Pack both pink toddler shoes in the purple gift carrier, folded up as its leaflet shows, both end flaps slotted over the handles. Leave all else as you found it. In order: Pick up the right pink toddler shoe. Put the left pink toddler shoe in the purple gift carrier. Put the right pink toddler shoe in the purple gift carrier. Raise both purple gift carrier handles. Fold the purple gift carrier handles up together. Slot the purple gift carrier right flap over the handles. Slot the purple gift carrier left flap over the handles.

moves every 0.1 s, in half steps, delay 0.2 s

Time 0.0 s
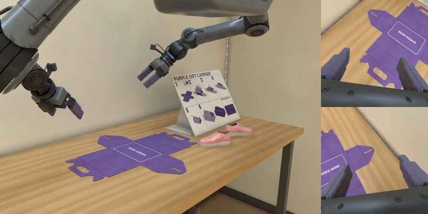C513 R482548578426565485467483593094e601483562 L426561485518569570596502473094e440505367

hold
B495500500
B482501500
B467502500
B454502500
B448502499
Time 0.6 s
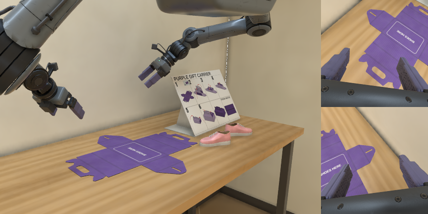C513 R484548576425565485467483593094e603483560 L429560482518569570596503473094e442505365

B449502499
B457502500
B471502500
B488501499
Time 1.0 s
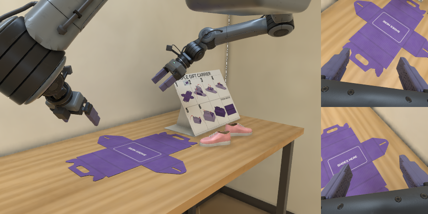C513 R501549559426565485467483593094e618483545 L445561465519569570596502472094e457505350

B500496494
B506489483
B508481470
B509473457
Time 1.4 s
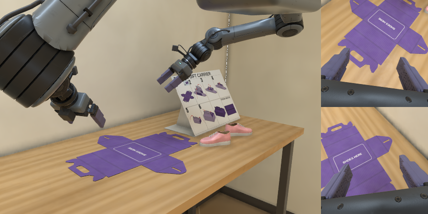C513 R506548557425565486468483593094e625483539 L449561464519569570596503471094e462505345

B510466446
B511461438
B512457432
B513454428
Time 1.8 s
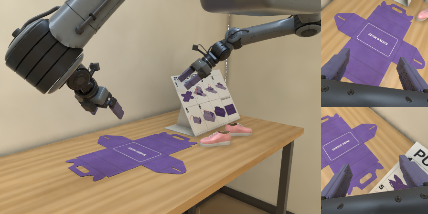C513 R532548575424565497482483597094e644483541 L463561491529569567591502458094e459505368

B513453425
B513454426
B513456430
B512460436
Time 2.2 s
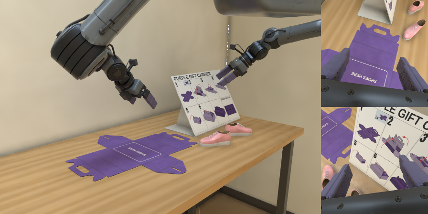C513 R579548596425565514503483599094e679483537 L492561529543569559579502439094e461506409

B511465444
B509471453
B507478464
B504486477
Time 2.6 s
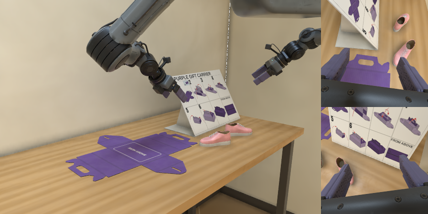C513 R620548604429565527522483596094e709483528 L523561555553569549566502425094e470506445

B502495490
hold
hold
hold
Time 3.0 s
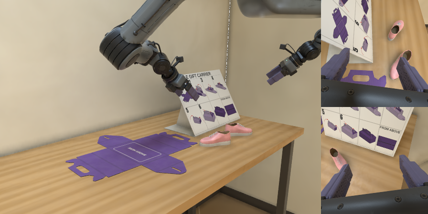C513 R634548605431565532527483595094e721483522 L534561562556569546562502421094e476506458

hold
hold
hold
R471532477496490499497 L527526482498514502496
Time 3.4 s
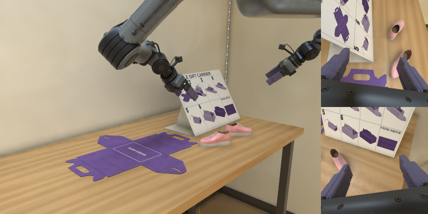C513 R633548605431565531527483595094e720483522 L533561561556569546562502421094e475505458

R442562457493478497494 L554554466497526505493
R428574448491474496500 L561564461495530505500
R432572449491474496492 L559562461495530505489
R432572449491474496500 L561562461497530505500
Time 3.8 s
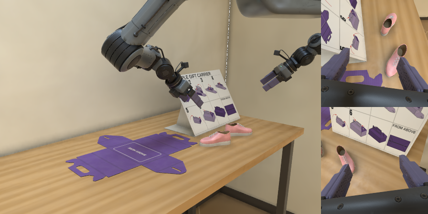C513 R625557599429567522517486598094e716487524 L541568557560571538551502414094e477507460

R434572446491474496497 L561564459495532507497
R434572448491474496500 L559562459495532507500
R435572450491474496497 L554556464497528505500e536522527
R432572449491476496500 L534536477496516503500
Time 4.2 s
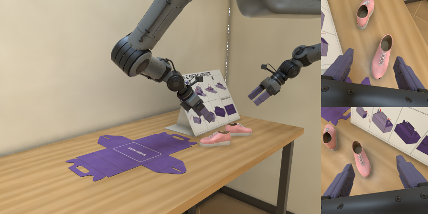C513 R610573587428570502497493600083e704495531 L554582548564574520530501404080e483511466

R437566450493476495500e426510538 L512512489498506502500
R461540471495484497500e455498530
R491512494e486496513 L498498502
R506502499
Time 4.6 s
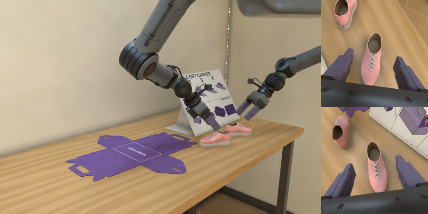C513 R596588577432571485478499598080e688500538 L560589544564576513519500402080e488515470

L502500500
hold
hold
R500500500 L500500500
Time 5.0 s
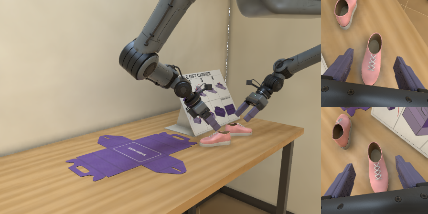C513 R596589577432572485478500598080e686500540 L560589544564576513519500402080e488515470

hold
R498500500 L498500500
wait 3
R489524498e483500508 L511524502e501498514
R481548496e462502516 L521548504e504498530
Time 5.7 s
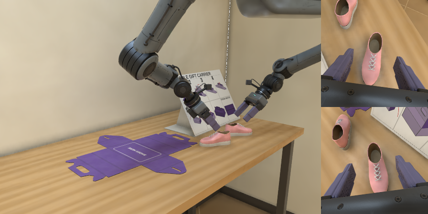C513 R595589577432572485478500598080e686500540 L560589544564576513519500402080e488515470

R477554497e454506514 L522556506500502500500e511500532
R481550498500500500460e453506512 L519550504500502500460e513500532
R485544497500500498460e459506508 L519542502500500500460e510500527
R487532499502500498460e467504507 L513534501500500500460e506500521
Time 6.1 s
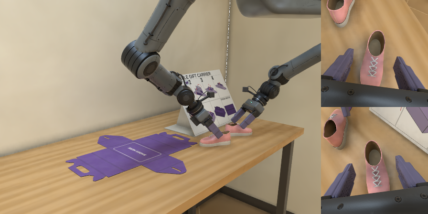C513 R591598576432571484478500597080e679500542 L564598545564576512518500402080e489514475

R492518500502500500500 L507518503500500500460e504500511
L502504502500500500460e501500504
L500500500500500500460e498498498
L500500500500500500490
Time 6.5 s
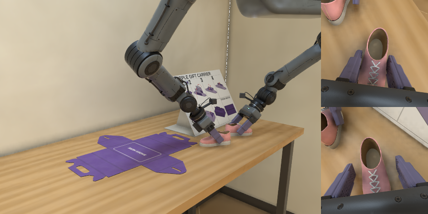C513 R589604576432572485478500597080e672501543 L566604545564576512518500402044e491514480

L500500500500500500490
L500500500500500500490
R500500500500500500460
R500500500500500500460
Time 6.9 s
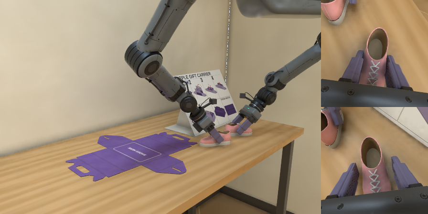C513 R589604576432572485478500597059e672501543 L566604545564576512518500402043e491514480

R500500500500500500490
R500500500500500500490
R500500500500500500490
hold
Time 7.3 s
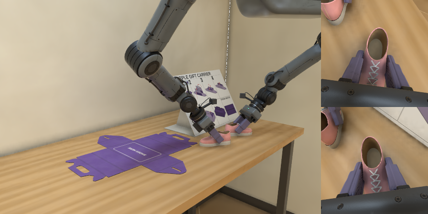C513 R589604576432572485478500597042e672502543 L566604545564576512518500402043e491514480

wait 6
L502500500
hold
hold
R498472502500514500500 L500470502500484500500e474488481
R499444504500530500500 L499442504500468500500e457482460
R500440502500536500500 L496440503500464500500
R498452500500536502500 L495454505500464500500
R496464501500536502500 L491464508502464500500
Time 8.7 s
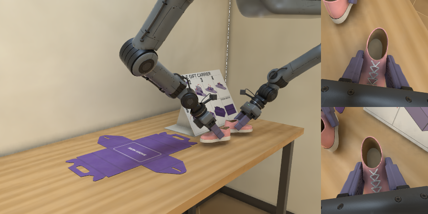C513 R589598576431572492488500599042e681501541 L566598546562576519530500404043e486512476

R498476498500534500500 L489474508502464500500
R497482496500534500500 L489480506500464500500
R497486496500536502500 L487484507500464500500
R499488494500536502500 L485486507500464500500
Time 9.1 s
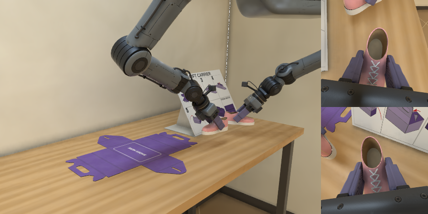C513 R589590576432572511515500599042e692502534 L565589547554576535554500416043e482511466

R498490492500536500500 L487488505500464500500
R499492494500534500500 L487490507502464500500
R499494494500534500500 L487490507502464500500
R498494492500536500500 L485490505500464500500
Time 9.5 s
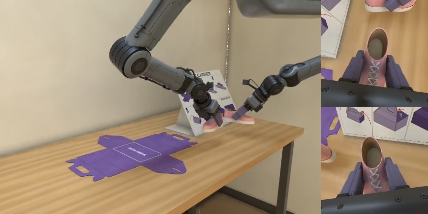C513 R588587575437572529541500591042e696505527 L562586548543576548575500434043e483512459

R498494492502536500500 L483492506500464500500
R500494492502534500500 L485492505500464500500e529516472
R500496492500534500500 L486492503500464502500
R500496490500536500500 L484492503500464502500
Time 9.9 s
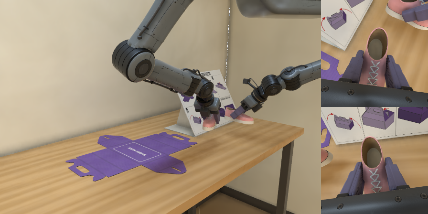C513 R588586574447572545564500577042e695509521 L558584550528576559590500457043e486514453

R500494490500536500500 L482492504502464500500
R500494492502536500500 L484492503502464500500
R502496491502532500500 L486492503500466502500
R501498494500520500500 L492496502500478502500
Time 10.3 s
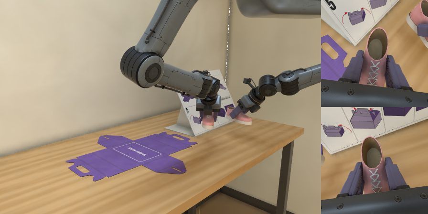C513 R588585571460572557582501557042e692514516 L555583550511576564599499483043e493518448

hold
L498500502500500500500
L500498500
hold
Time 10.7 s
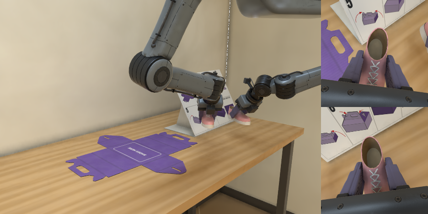C513 R589584570470572563590500543042e687517514 L553582551500576565600500500043e498520448

B500501501
B499506504
B496516509
L496500499 B493527515
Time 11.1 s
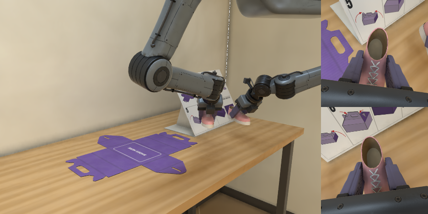C513 R588584570470572563590500544042e687517514 L553581551500576565600500500043e497520448

R493500495 B491538522
B489546527
B486553531
B485559535
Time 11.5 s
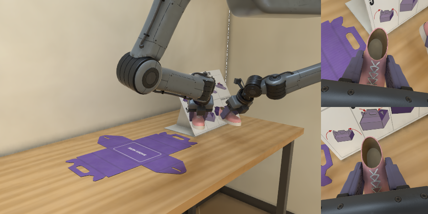C513 R574584565467572561588500548042e675517513 L539582544498576565600500504043e488520439

B484562537
B484562537
B484561536
B485558535
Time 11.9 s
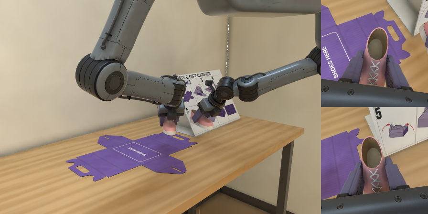C513 R539584551461572557583500556042e645517509 L507581526491576565599500514043e467520416

B486554532
B488547528
B491538523
B493528517
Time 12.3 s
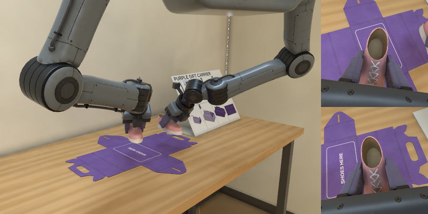C513 R506584532455572553576500565042e616517502 L476581504484576563597500525043e449520391

B496518510
hold
hold
hold
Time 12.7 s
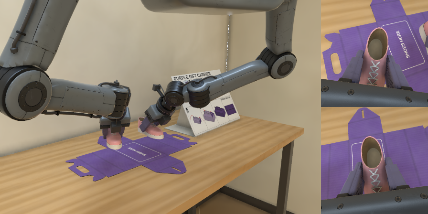C513 R490584521452572550572500569042e601517497 L461581491481576562595500530043e440520377

hold
hold
hold
hold
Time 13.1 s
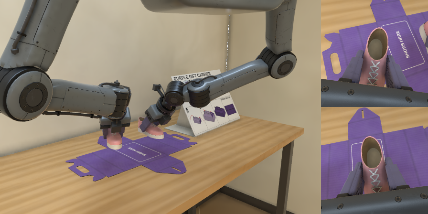C513 R490584521452572550572500569042e601517498 L462581492481576562595500530043e441520377

R487528517
R472558534
R465568540
R471564537
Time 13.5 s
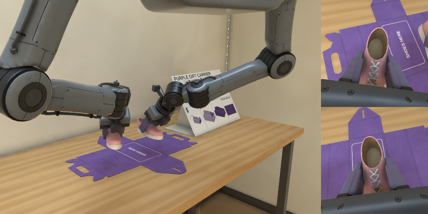C513 R489586523452572550572500569042e600518497 L462582492481576562595500530043e441520377

R483554524
R492542512500500500510
R497524505500500500509
hold
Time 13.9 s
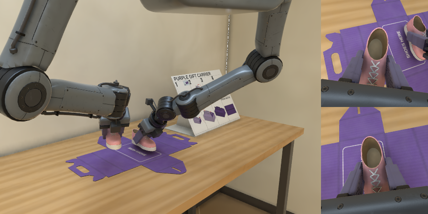C513 R483600530452572550572500569042e589520496 L462581492480576562595500530043e440520377

R500500500
hold
hold
R502496500
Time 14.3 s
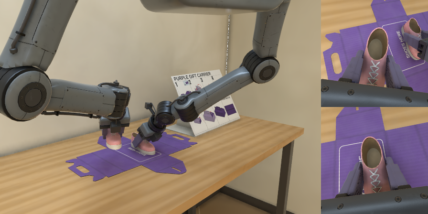C513 R482603531452572550572500569052e587521495 L462581492481576562595500530043e440520377

R505468495
R513440493
R526436507500500498497
R540446524497500496494 L503502505500498500500
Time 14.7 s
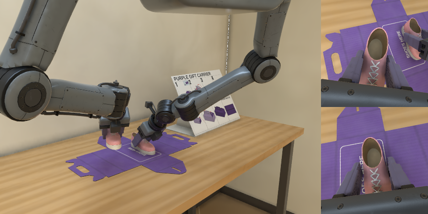C513 R483601530452572550572500569051e589520496 L462581491481576562595500530043e440520377

R552468544497500496500 L510506527500488500500e511516543
R561490559497500496497 L521512551500476500500e518526586
R565500568495500497500 L526514564500470500500e523526610
R565500568495500497496 L526514564500470500500e530518614
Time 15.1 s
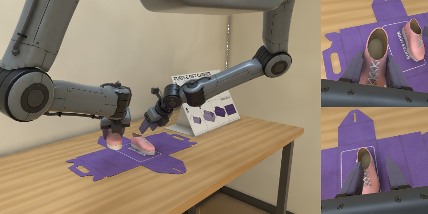C513 R491589534453573549572500569045e600516500 L462582493478576561594500534043e442522380

R564502564495500495500 L523514563500470500500e548514604
R566502564495500495497 L525516560500470500500
R567502566495500497500 L527516560500470500500
R561500559495500497500 L526514556498472500500
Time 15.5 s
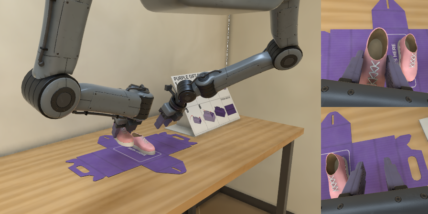C513 R505589549456576547572500569038e610510504 L468586508465576555584500554043e449526404

R536500535 L515506534498482500500
R511500512 L504500511
hold
hold
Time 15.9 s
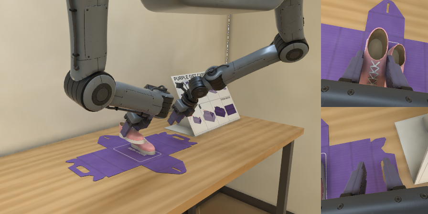C513 R518589561457579545573500569035e616504507 L473588519455576547572500569043e463526420

hold
hold
R500500500 L500500500
R502500502 L500500502
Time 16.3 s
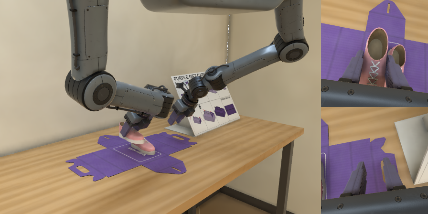C513 R517590561457579545573500569035e616504507 L473588519455576547572500569043e463526420

hold
hold
hold
L496524503
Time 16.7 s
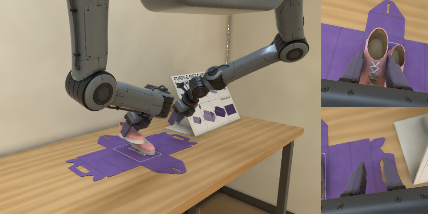C513 R518590561457579545573500569035e616504507 L473588519455576547572500569043e463526421

L495548507
L495554507
L495550505
L498540502
